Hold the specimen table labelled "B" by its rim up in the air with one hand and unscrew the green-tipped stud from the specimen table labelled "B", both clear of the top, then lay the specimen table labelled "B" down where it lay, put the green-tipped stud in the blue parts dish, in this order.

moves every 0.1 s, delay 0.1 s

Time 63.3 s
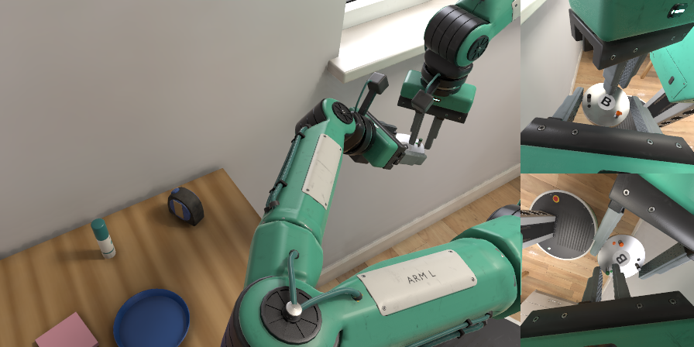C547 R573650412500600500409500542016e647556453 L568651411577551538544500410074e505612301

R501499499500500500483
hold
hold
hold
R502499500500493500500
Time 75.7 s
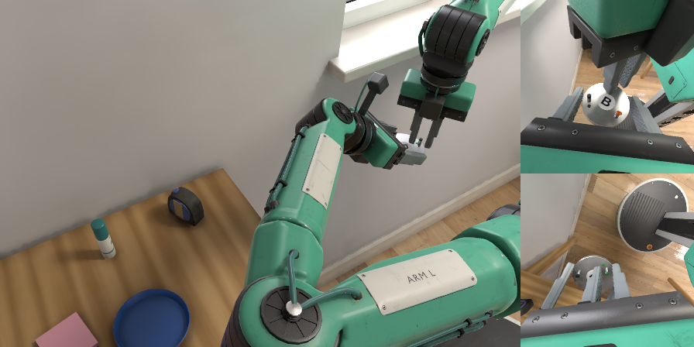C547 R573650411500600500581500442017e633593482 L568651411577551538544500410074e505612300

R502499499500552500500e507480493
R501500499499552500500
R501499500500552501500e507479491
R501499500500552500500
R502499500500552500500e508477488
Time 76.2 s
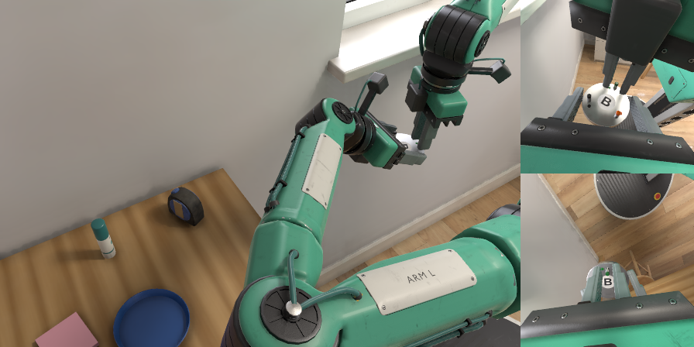C547 R573650411500600500500500400017e637582477 L568650411577551538544500410074e505612300

R502499500499552500500
R502499500500552501500e508477485
R501499500500552501500
R501499500500553500500e507477481
R502499500499552500500
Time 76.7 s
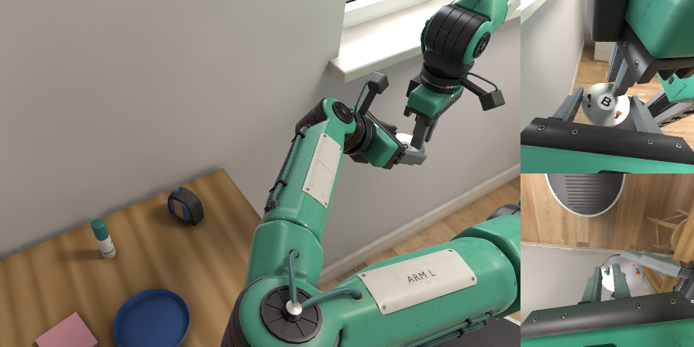C547 R573650412500600500419500442017e642570469 L568651411577551538544500410074e505612300

R502499500500552500500e508477478
R502499500500552500500
R501499500500550501500e507479475
R501499500500544501500
R501499500500534500500
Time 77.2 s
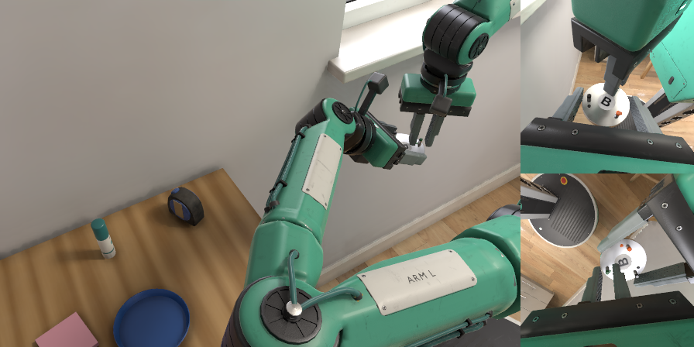C547 R573650412500600501404500527017e646559457 L568651411577551538544500410074e505612301

R501499500499517500500
hold
hold
hold
R502499499501500500483
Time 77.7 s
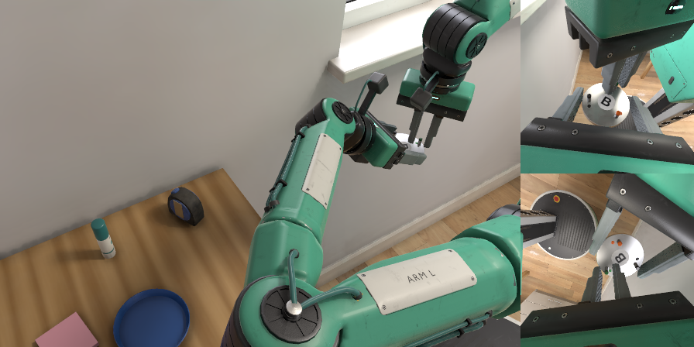C547 R573650412500600500409500542017e646558456 L568651411577551538544500410074e505612301

hold
hold
hold
hold
hold
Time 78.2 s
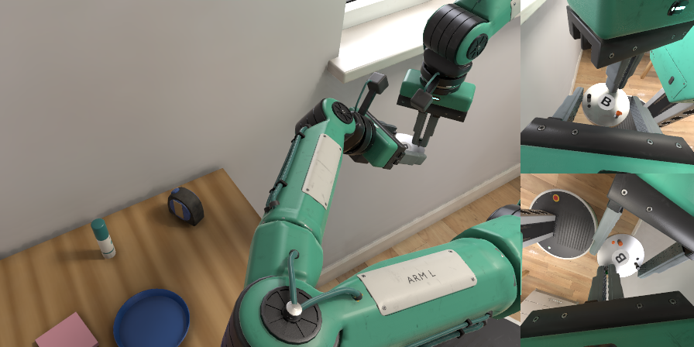C547 R573650412500600501409500542004e646557455 L568651411577551538544500410074e505612301

R502499499500493500500
R502499499500478500500e496508511
R502500499500463500500
R502500499500453500500e492520524
R502499500500449500500
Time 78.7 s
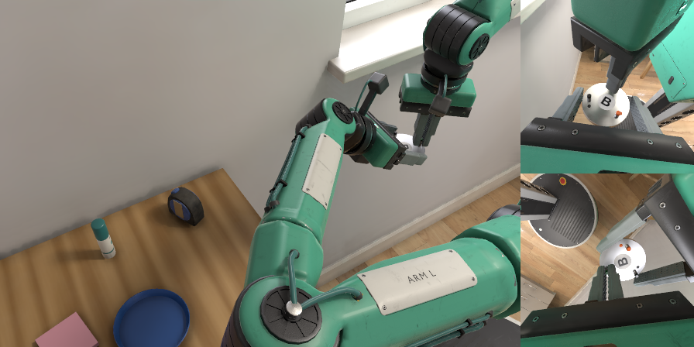C547 R573650412500600501401500487004e644562462 L568651411577551537544499410074e505612301

R502499499500446500500e490525525
R502499499500446499500
R503499499500446499500e490526520
R503499499500446499500
R503499499500445499500e490526516
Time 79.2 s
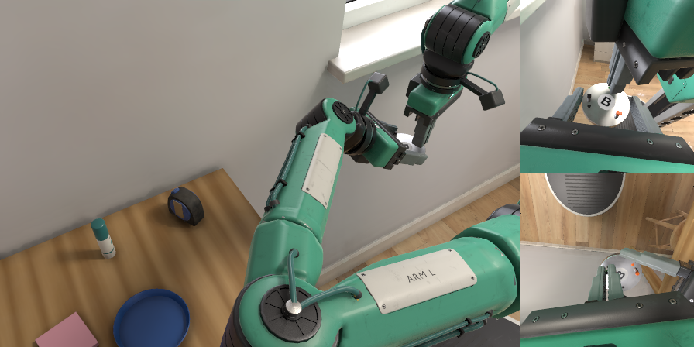C547 R573650411499600500448500415004e640575473 L568651411577551537544499410074e505612301

R503499499500446499500
R503499499500446499500e491523512
R503499500501445499500
R503499500501446500500
R503500500501446500500e491524509
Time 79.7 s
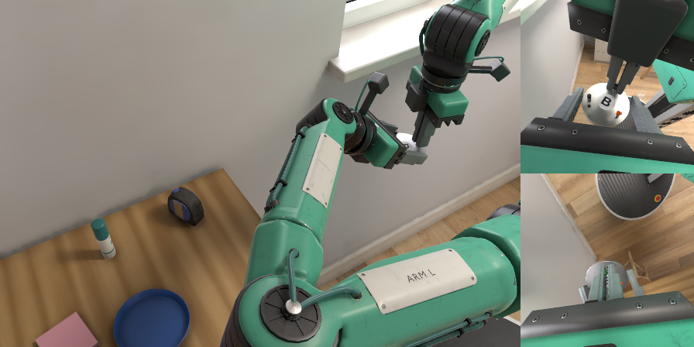C547 R573650411499600500542500409004e635588480 L568650412577551538544500410074e505612301

R503499500501445499500
R503499500501446499500e491520504
R503499500501446499500
R503499500501446500500
R503499500501445500500e493519503
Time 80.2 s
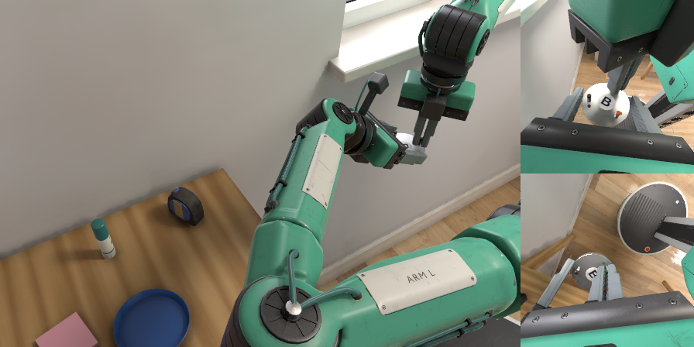C547 R573650411500600499599500485004e631599483 L568650412577551538544500410074e505612301

R502499500501446500500
R502499500501446500500
R502499500501445500500e493517501
R502499500501445500500
R502499500500452500500
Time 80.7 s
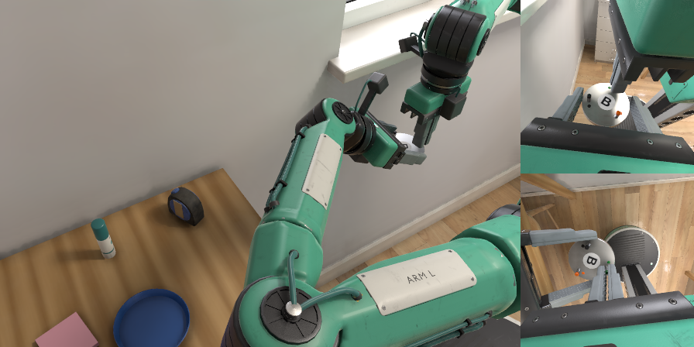C547 R573650411500600500567500574004e628608484 L568650412577551538544500410074e505612300

R501499500500465500500
R501498500500480500500e498503499
hold
R502498500500498501500
hold
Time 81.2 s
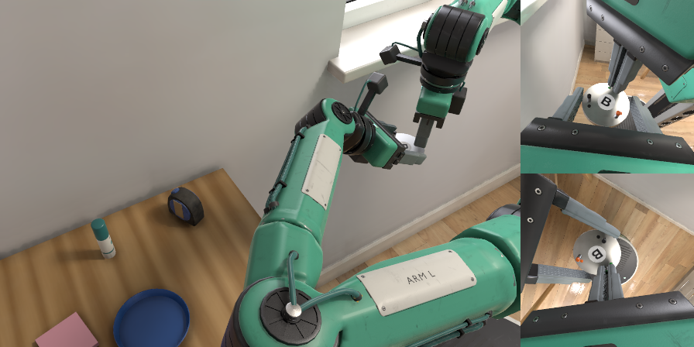C547 R573650411500600499538500593004e627611484 L568650411577551538544500410074e505612300

hold
R501499500501500500513
hold
hold
hold
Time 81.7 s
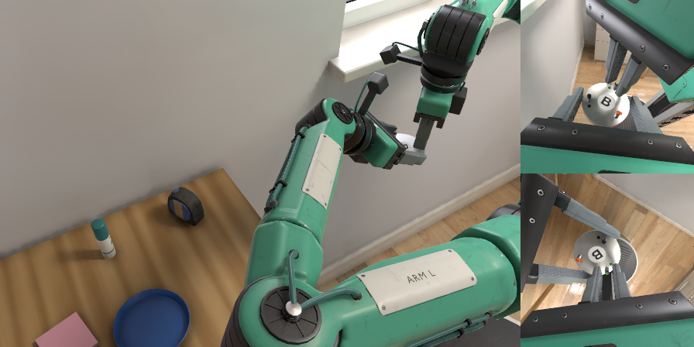C547 R573650411500600500538500593017e627611484 L568651411577551538544500410074e505612300

R502499499500508500500
R502499499500523500500
R502499500500538500500
R502499500500547500500e505487500
R502499500500551500500
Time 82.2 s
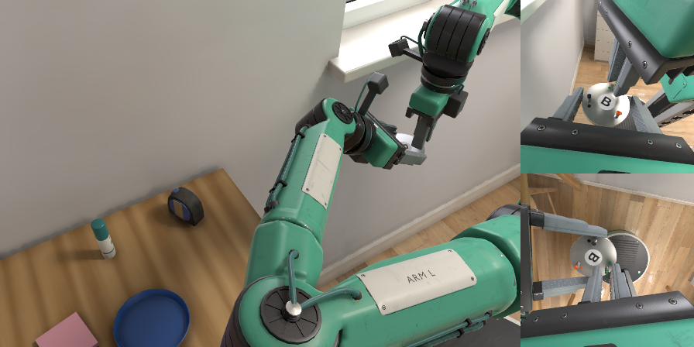C547 R573650411500600500576500564017e628607484 L568651411577551538544500410074e505612300

R501499500500552500500e506482498
R501500500500552500500
R501499500500552501500
R502499500500552500500e506483497
R502499500499553500500
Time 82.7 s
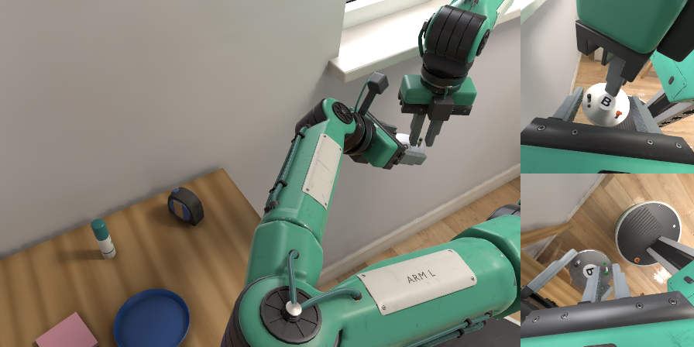C547 R573650411500600500597500476017e632598483 L568651411577551538544500410074e505612300

R502499499499552500500
R502499499500552500500e507480494
R501499500500552500500
R501499500500553500500
R502499500500551500500e507479491
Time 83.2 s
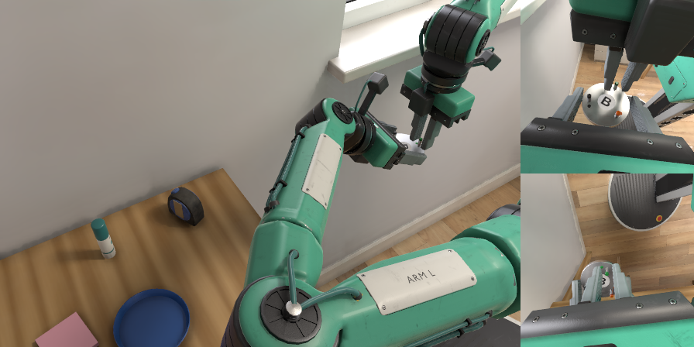C547 R573650411500600500537500407017e635588480 L568651411577551538544500410074e505612300

R502499500500552500500
R502499500500553500500
R501499500500552500500e507478488
R501499500500552501500
R502499499500552501500e508477484
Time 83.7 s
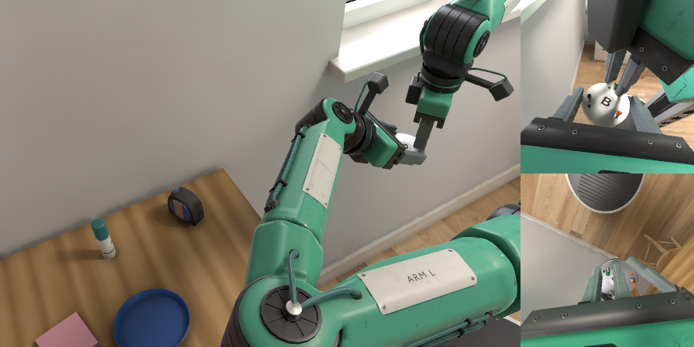C547 R573650412500600501446500416017e639575473 L568651411577551538544500410074e505612301

R502500499499551500500
R501499500499552500500e508478481
R501499500500553500500
R502499500500552500500e508477476
R502499500500550501500
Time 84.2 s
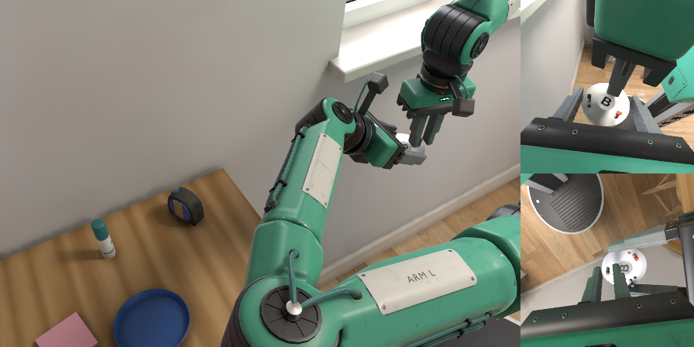C547 R573650412501600500400501504017e644563463 L568651411577551538544500410074e505612301

R502499500500544501500
R502499500500533500500
R501499500500516500500
hold
hold
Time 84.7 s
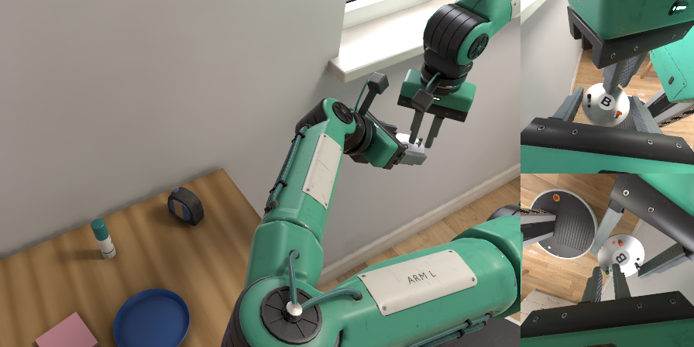C547 R573650412500600500409500542017e646558456 L568651411577551538544500410074e505612301

hold
R502499500500500500483
hold
hold
hold
R502499499500493501500e498501502
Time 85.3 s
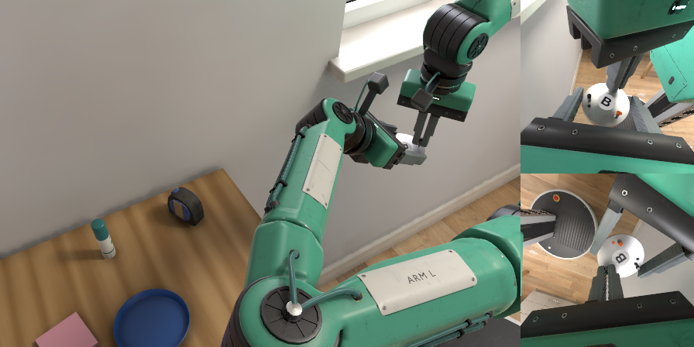C547 R573650412500600500409500542004e646558456 L568651411577551538544500410074e505612301

R502499499500478501500
R502499499500464500500
R502500500500453499500e491522523
R502499500500448500500
R502499499500446500500e490525523
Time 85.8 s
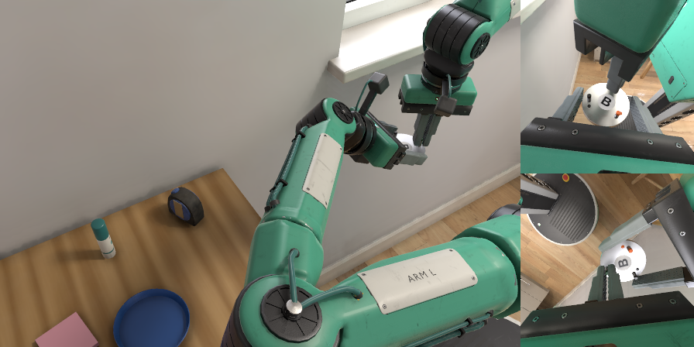C547 R573650412500600500401500486004e643566466 L568651411577551537544499410074e505612301

R502499499500447499500
R502499499500446499500e489526519
R502499499500445500500
R503499499500446500500
R503499499500446499500e490525514
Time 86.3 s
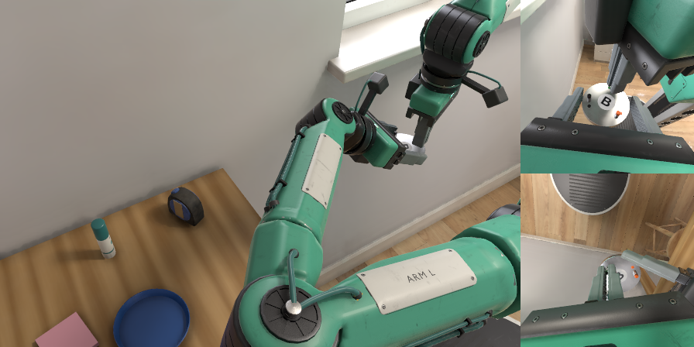C547 R573650411499600500456500410004e639579476 L568650411577551537544499410074e505612301

R503499500501446499500
R503499499501445500500
R503500499501446499500e491523509
R503499500501445499500
R503499500501445499500e492521506
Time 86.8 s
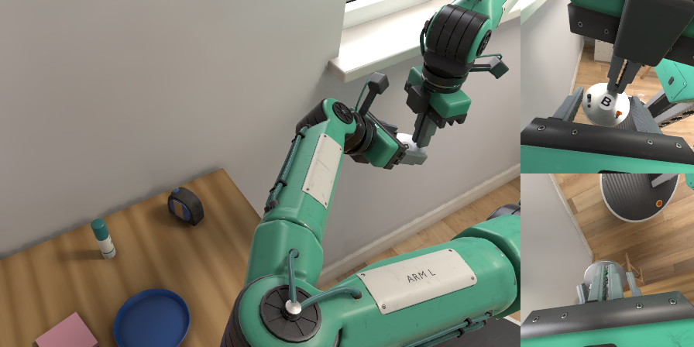C547 R573650411499600500551500414004e634591481 L568651412577551538544500410074e505612301

R503499500500446499500
R503499500501446499500e492520504
R502499500501445500500
R502499500501445500500e493518503
R503499500500446500500
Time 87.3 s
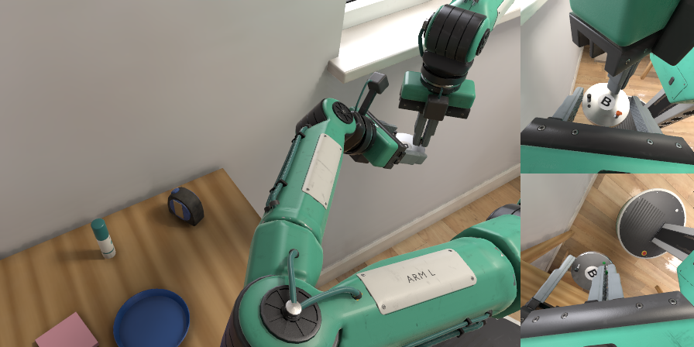C547 R573650411500600500600500495004e630602484 L568650412577551538544500410074e505612300

R502499500501446500500
R502499500501445500500e494516501
R502499500501445500500
R502499499500452500500
R502499499500466500500e498505500
